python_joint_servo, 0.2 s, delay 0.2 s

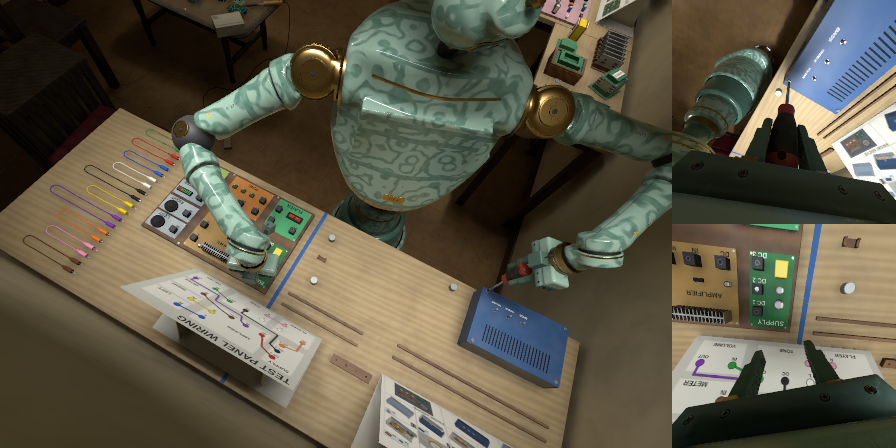R joints 39 59 -53 111 95 -105 77, 391 -318 131, 0 0 -100, 1 100 0, 54. L joints 54 89 -66 131 115 -79 -29, 306 319 229, -1 -30 -95, 100 -1 0, 33. Torso joints 396. Base. Camera 660 -163 1034, -45 2 -89, -14 98 10
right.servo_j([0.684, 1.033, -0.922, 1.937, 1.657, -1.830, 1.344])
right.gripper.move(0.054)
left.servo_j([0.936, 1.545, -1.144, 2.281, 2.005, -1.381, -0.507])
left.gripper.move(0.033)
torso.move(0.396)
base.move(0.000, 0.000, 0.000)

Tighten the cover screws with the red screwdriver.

right.servo_j([0.686, 1.033, -0.922, 1.938, 1.659, -1.832, 1.346])
left.servo_j([0.942, 1.480, -1.129, 2.223, 2.099, -1.524, -0.757])
left.gripper.move(0.023)
